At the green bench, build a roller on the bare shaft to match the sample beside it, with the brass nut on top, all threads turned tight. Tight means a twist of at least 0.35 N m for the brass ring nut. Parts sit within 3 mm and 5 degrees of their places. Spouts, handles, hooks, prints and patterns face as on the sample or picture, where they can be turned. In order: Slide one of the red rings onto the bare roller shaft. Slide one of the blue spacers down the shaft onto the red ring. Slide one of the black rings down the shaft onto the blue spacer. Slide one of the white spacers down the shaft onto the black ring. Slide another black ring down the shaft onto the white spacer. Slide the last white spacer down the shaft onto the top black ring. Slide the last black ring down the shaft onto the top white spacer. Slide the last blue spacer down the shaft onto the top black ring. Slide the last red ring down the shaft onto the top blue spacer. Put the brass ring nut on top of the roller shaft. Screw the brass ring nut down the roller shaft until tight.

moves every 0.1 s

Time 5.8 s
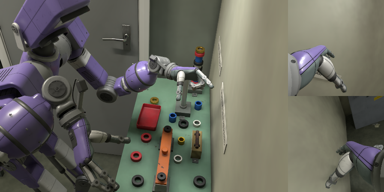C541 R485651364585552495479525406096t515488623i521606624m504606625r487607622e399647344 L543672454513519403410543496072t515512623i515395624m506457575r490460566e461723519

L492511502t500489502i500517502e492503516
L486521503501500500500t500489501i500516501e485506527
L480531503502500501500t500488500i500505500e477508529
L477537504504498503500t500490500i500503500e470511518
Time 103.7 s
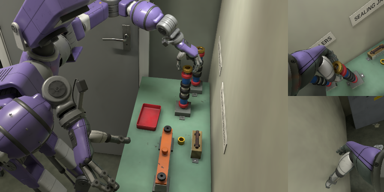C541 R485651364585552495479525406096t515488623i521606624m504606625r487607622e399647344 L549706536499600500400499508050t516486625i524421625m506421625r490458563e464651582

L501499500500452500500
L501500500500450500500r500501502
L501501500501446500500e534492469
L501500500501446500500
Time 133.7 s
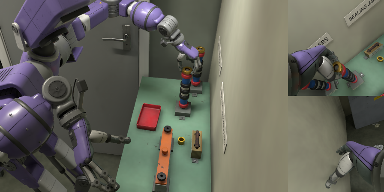C541 R486651364585552495479525406096t515488623i521606624m504606625r487607622e399647344 L549708535500600501405500531034t515479624i525431625m507429625r490458556e463652583

L501499502499526500500
L501498502500527500500
L501498502500527500500e507498495
L501498502499527500500
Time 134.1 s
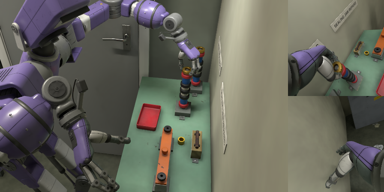C541 R485651363585552495479525406096t515488623i521606624m504606625r487607622e399647344 L549708535500600501422500562034t515479624i525430625m507429625r490457555e465653582

L501498501499520500500
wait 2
Lt503461485i496521493m499520492
Lt501480496i498510498m499510497
Lt500501500i501500500m500501500
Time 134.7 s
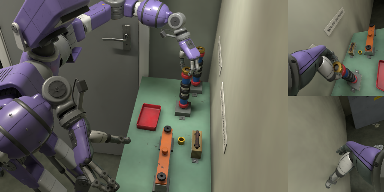C541 R486651363585552495479525406096t515488623i521606624m504606625r487607622e399647344 L549708535500600500438500579035t515480624i525430625m506429626r490457555e467653580

Li500499500m500499500
Lt500501500i500498500m500498500
Lt500501500i499498500
Lt500502500i500497500m500497500
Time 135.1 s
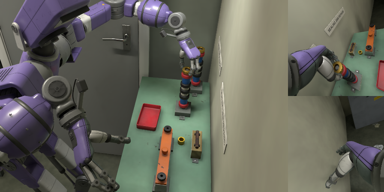C541 R486651364585552495479525406096t515488623i521606624m504606625r487607622e399647344 L549708536500600500438500578040t516482625i525427626m506427626r490457555e467653580

Lt499507500i499492500m500493500r500502504
Lt499505500i499493500m500494500r500501505
L500500500t500502500i499496500r500500507
Lt500499500r500501506
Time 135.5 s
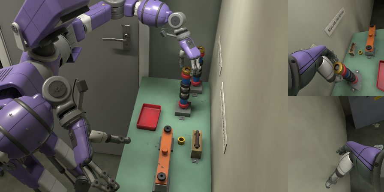C541 R486652364585552495479525406096t515488623i521606624m504606625r487607622e399647344 L549708536500600500438500578051t515487625i524420626m506420626r490458561e467653580

L500500501500490500500r500501505
L500501501501473500500
L499500500501463500500r500500502
L499500499500462500500
